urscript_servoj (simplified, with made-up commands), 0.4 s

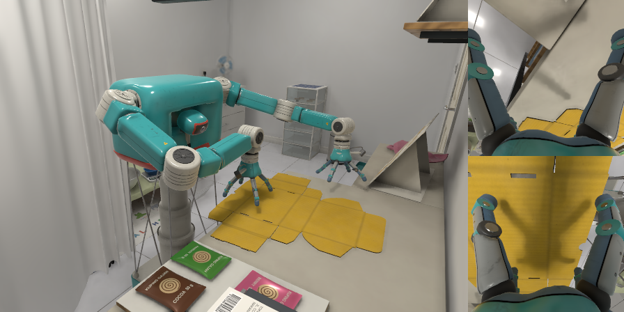R joints 67 20 -64 99 -113 99 125, 385 -20 834, 0 0 -100, -77 64 0, 126, tips 0 -86 115, 86 0 115, 0 86 115, -86 0 115. L joints 64 42 -50 54 -106 82 11, 618 320 828, 10 -11 -99, 98 -15 12, 126, tips 0 98 106, 99 0 106, 0 -96 108, -99 0 106. Torso joints 407. Base. Camera 857 -855 1327, -51 79 -34, 84 55 2
right: servoj([1.1639, 0.3519, -1.1177, 1.7246, -1.9644, 1.7259, 2.1878])
right: rq_move(0)
right: set_thumb([0.000, -0.086, 0.115])
right: set_index([0.086, 0.000, 0.115])
right: set_middle([0.000, 0.086, 0.115])
right: set_ring([-0.086, 0.000, 0.115])
left: servoj([1.1248, 0.7331, -0.8783, 0.9457, -1.8439, 1.4246, 0.1923])
left: rq_move(0)
left: set_thumb([0.000, 0.098, 0.106])
left: set_index([0.099, 0.000, 0.106])
left: set_middle([0.000, -0.096, 0.108])
left: set_ring([-0.099, 0.000, 0.106])
set_torso([0.407])
set_base([0.000, 0.000, 0.0000])

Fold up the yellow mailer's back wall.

right: servoj([1.1252, 0.3420, -1.1554, 1.6981, -2.0092, 1.6826, 2.1852])
right: set_thumb([0.000, -0.086, 0.116])
left: servoj([1.1269, 0.7155, -0.8842, 0.9327, -1.8494, 1.4158, 0.1969])
left: set_middle([0.000, -0.099, 0.105])
